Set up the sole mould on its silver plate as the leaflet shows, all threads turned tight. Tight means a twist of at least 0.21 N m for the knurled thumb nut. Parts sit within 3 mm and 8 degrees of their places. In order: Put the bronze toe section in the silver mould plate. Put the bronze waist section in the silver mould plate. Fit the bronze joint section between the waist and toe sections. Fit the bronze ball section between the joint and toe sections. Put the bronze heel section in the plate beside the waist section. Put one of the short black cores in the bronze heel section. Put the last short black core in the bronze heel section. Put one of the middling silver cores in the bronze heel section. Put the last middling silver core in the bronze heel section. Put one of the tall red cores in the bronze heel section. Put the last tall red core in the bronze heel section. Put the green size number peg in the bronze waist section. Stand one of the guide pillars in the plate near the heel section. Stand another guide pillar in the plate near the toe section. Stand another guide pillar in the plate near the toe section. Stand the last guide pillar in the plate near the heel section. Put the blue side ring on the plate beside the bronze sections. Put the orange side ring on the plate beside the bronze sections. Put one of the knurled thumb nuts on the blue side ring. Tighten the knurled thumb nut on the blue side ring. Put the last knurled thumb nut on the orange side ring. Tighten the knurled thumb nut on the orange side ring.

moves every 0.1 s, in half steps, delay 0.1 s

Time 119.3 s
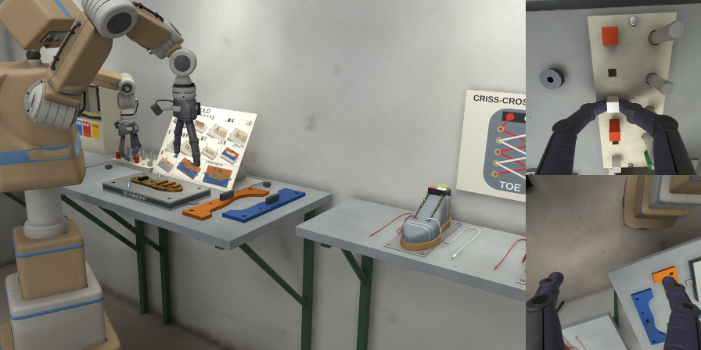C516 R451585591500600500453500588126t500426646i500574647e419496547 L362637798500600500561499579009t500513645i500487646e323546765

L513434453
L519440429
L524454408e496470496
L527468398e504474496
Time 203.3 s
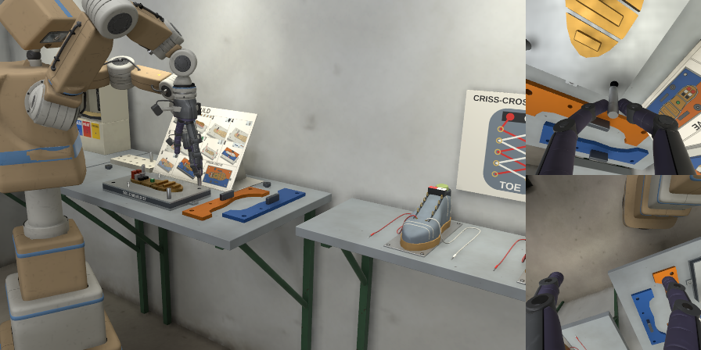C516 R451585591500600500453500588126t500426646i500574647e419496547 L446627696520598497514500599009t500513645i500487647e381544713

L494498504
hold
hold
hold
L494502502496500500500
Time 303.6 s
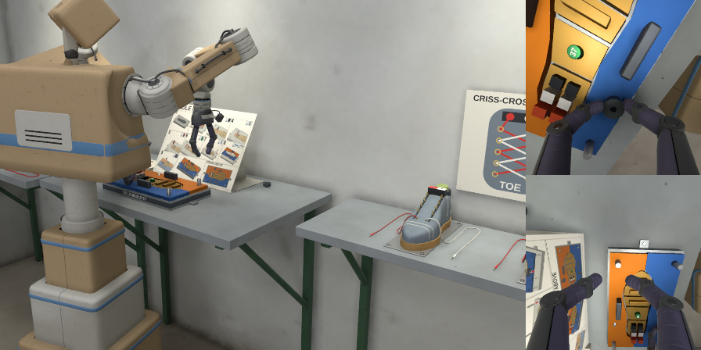C516 R450608697500600500438500422030t500477646i500524646e481519658 L384634701500600499486499401024t500522647i500481646e346528721

Li500496500
hold
Lt500501500
Lt500501500i500498501
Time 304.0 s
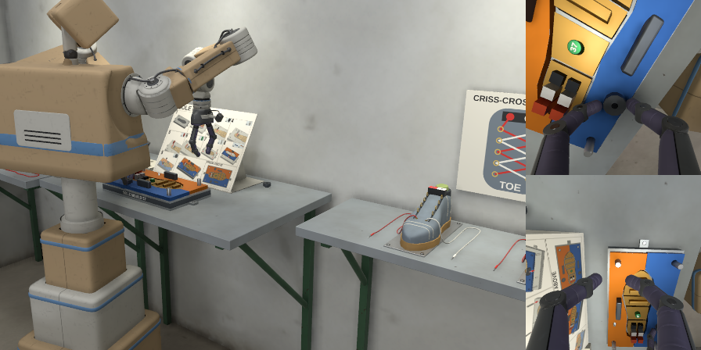C516 R450608697500600500438500422030t500477646i500524646e481519658 L384634701500600499486499401031t500525646i500477646e346528721

L498498498500480500500
L498498498500444500500t500501500
L498498498500418500500i500499500
L496498498500410500500
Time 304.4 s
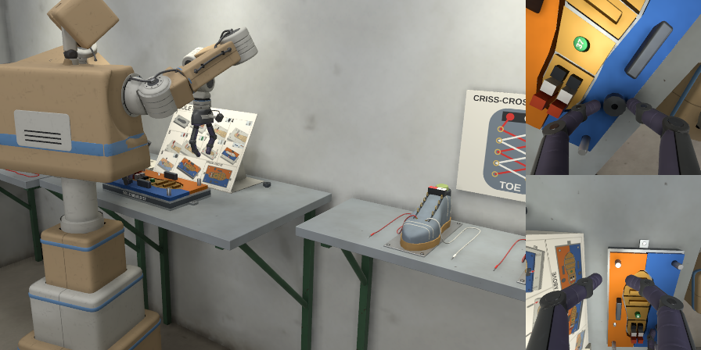C516 R450608697500600500438500422030t500477646i500524646e481519658 L384634701500600499512499401034t500526646i500475647e346530722

L496498498502408500500
L498498498502406498500
L498498498500426498500
L498498498500464500500
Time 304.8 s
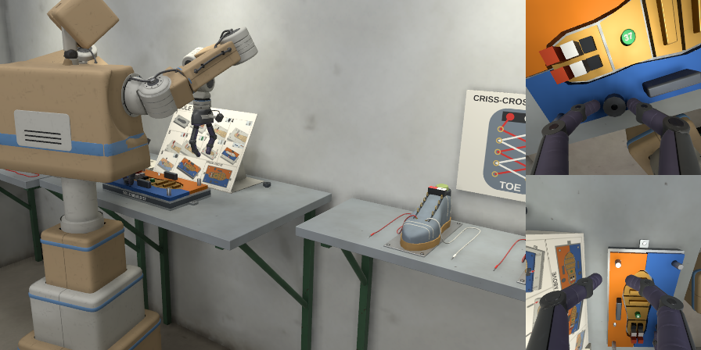C516 R450608697500600500438500422030t500477646i500524646e481519658 L384634701500600500570499429035t500526646i500475647e345534725

hold
hold
hold
Lt500495500i500505500
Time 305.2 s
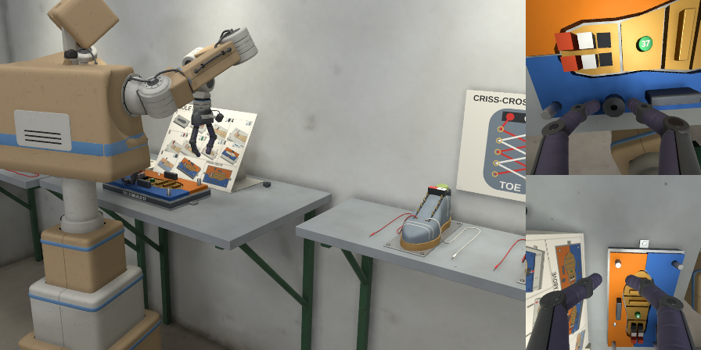C516 R450608697500600500438500422030t500477646i500524646e481519658 L384634701500600500576500435035t500526646i500475647e345534724

hold
Lt500495500
Lt500500499i500505500
Lt500496499i500505499
Lt500487496i500517494
Lt500479492i500527488
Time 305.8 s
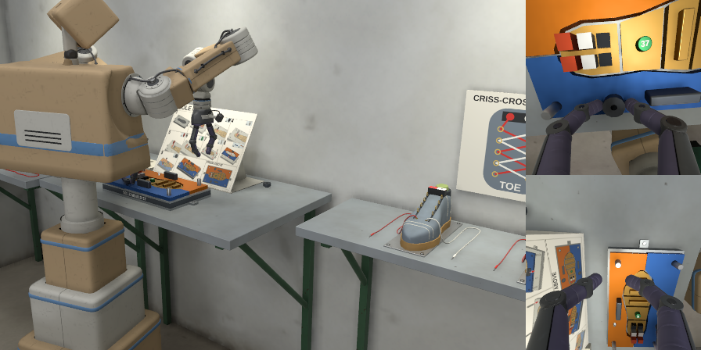C516 R450608697500600500438500422030t500477646i500524646e481519658 L384634701500600500576500435027t500523646i500480647e345534724

Lt500477490i500530485
L496496498500524500500t500477490i500531485
L496496498500566500500
L494496498500598500500
L494496498500612500500
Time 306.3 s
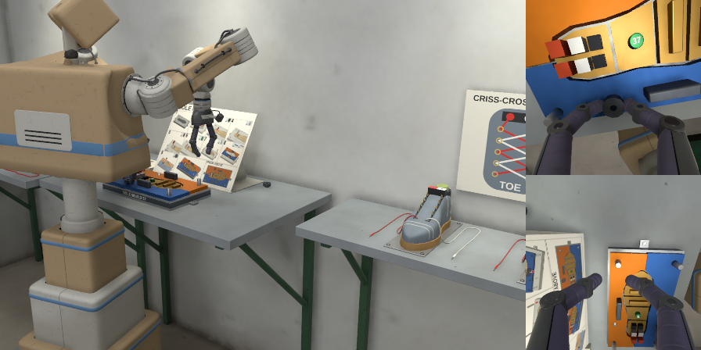C516 R450608697500600500438500422030t500477646i500524646e481519658 L384634701500600500561500421022t500520646i500481646e345533724

L496496500500588500500
L498498500500548500500
hold
hold
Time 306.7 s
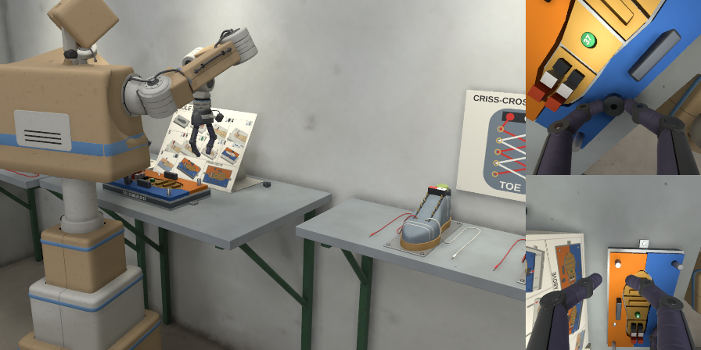C516 R450608697500600500438500422030t500477646i500524646e481519658 L384634701500600500508500400022t500520646i500481646e346530722

hold
Lt500489496i500516494
Lt500499500i500501500
Lt500502500i500498500
Lt500504500i500496500
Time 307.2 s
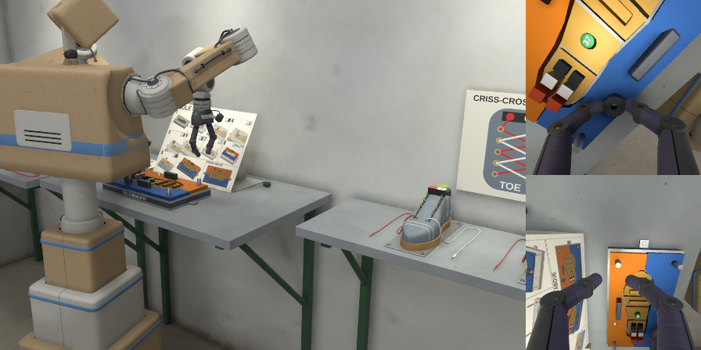C516 R450608697500600500438500422030t500477646i500524646e481519658 L384634701500600500507500400025t500522646i500481646e346530722

Li500496500
hold
hold
Li500498500
L498496498500480500500
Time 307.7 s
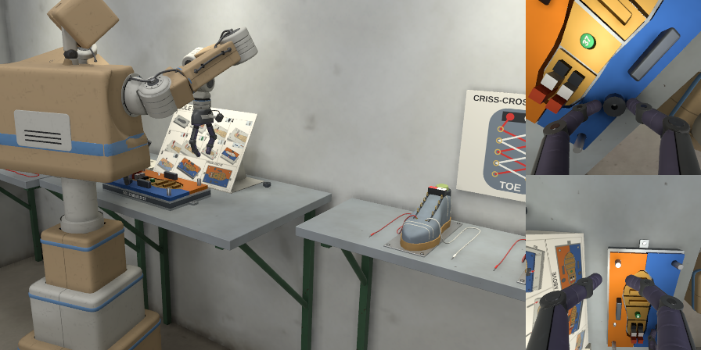C516 R450608697500600500438500422030t500477646i500524646e481519658 L384634701500600500506500400032t500525646i500477646e346530722

L498496498500446500500t500501500
L496498498500418500500i500499500
L496498498500408500500
L498498500500428500500
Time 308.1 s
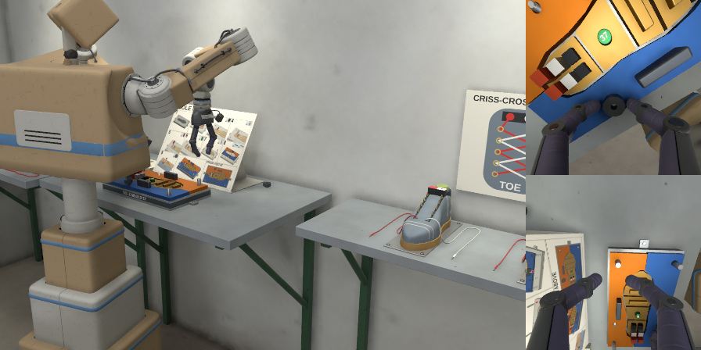C516 R450608697500600500438500422030t500477646i500524646e481519658 L384634701500600500539500408034t500526646i500475646e345532723

L498498498500464500500
L498498498
hold
hold
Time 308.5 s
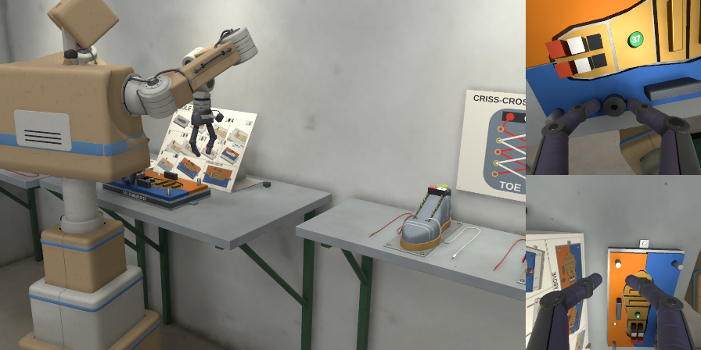C516 R450608697500600500438500422030t500477646i500524646e481519658 L384634701500600499566500425035t500526646i500475646e345534724

Lt500495500i500505500
hold
hold
Lt500501500i500505500
Lt500499500i500501500
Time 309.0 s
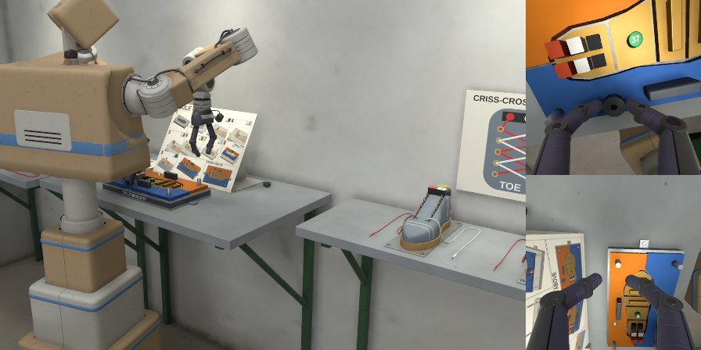C516 R450608697500600500438500422030t500477646i500524646e481519658 L384634701500600499566500425028t500524646i500479647e345534724

Lt500490497i500512496
Lt500482494i500522491
hold
L496498498500524500500t500483494i500523491
L496496498500566500500
L496496500500598500500t500482493i500524490
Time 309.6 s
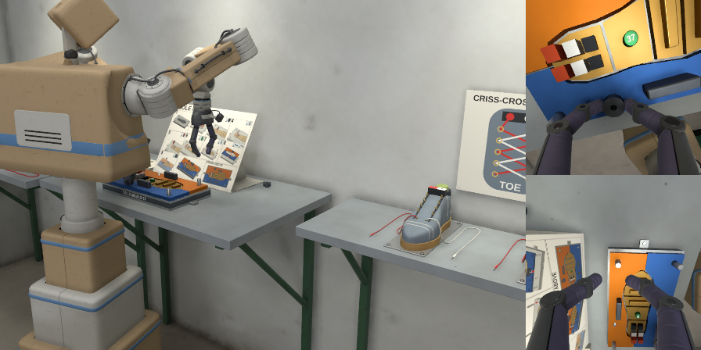C516 R450608697500600500438500422030t500477646i500524646e481519658 L384634701500600499549500413023t500521646i500481646e345533724

L496498500500608500500
L498498500500586500500t500481492i500526488
L498498500500548500500t500478491i500529486
hold
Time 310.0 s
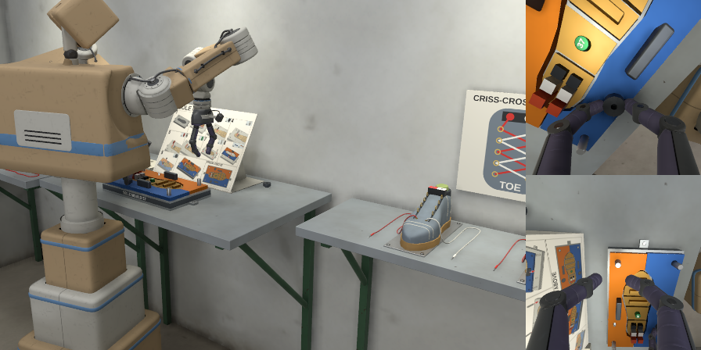C516 R450608697500600500438500422030t500477646i500524646e481519658 L384634701500600499495499400023t500521646i500481646e346530722

hold
Lt500479491
R504500502t500494500i500505500 Lt500489496i500515494
R518504505502502502500 Lt500499500i500501500
R541516509504508504500 Lt500502500i500498500
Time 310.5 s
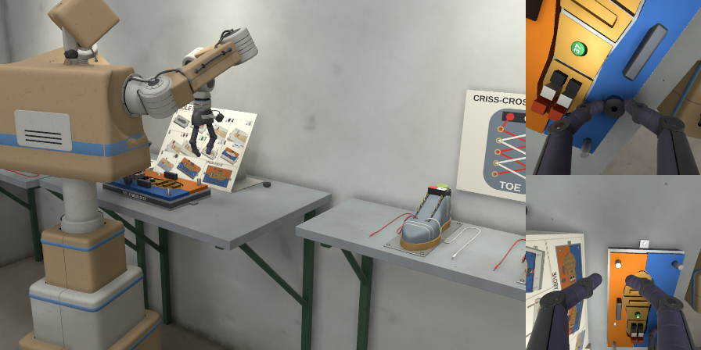C516 R451609698500600500438500422034t500474646i500525647e482520658 L385634701500600499492499400023t500521646i500481646e346530722

R561530512506514506500 Lt500504500i500496500
R577538517507518508500 L490488501t500509500i500490500
R585540518509518507500 L490470503500498500500t500510499i500488500
R590538524511518507500 L477456518500492500500t500506499i500492500
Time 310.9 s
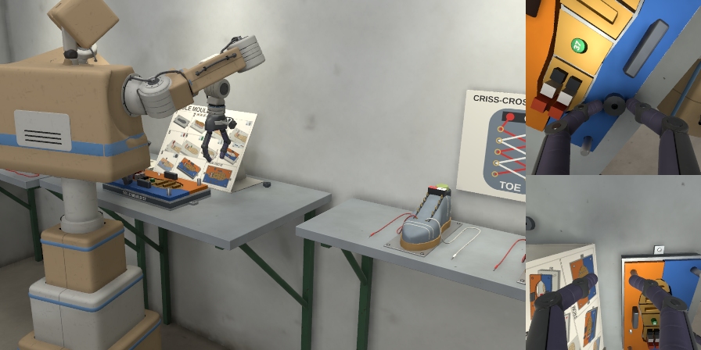C516 R465615702494600504430499428041t500471646i500528647e490527652 L383632701500600499492499400036t500528646i500475646e345528722

R588536530510518505500 L457448539500482500500t500501500
R585534540508514505500 L436448556500476500500e424456533
R579530547508510503500 L426452565500472500500
R580530553508508503500 L420456569500470500500
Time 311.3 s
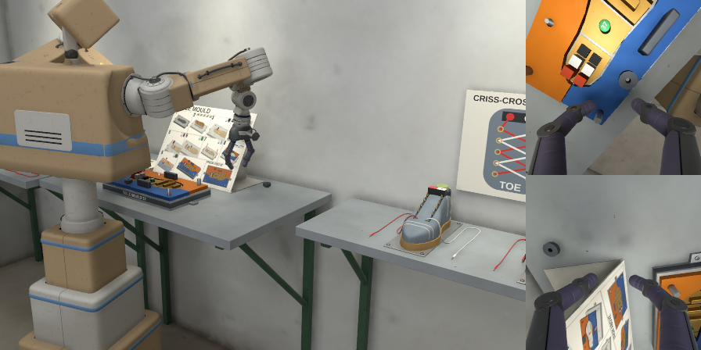C516 R481623708490599510423499436041t500471646i500528647e492533650 L376624708500600500503500400045t500531646i500469646e335521727

R578532555508504501500 L418462570500470500500
R572532557508500501500 L420466569500470502500
R564534556e453564581 L422468569500470502500
R549534549504500500500 L422468569500470502500
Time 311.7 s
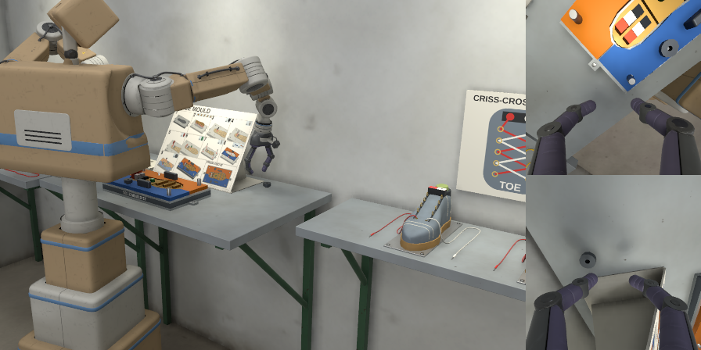C516 R500631721487598515421499438041t500471646i500528647e486544664 L357615725501600500527500404045t500531646i500469646e308515733

R526532532504498500500 L422470569500472500500
R511522519 L430476561500476500500
L443480548500480502500
R496500500 L462486531500486502500e476496496
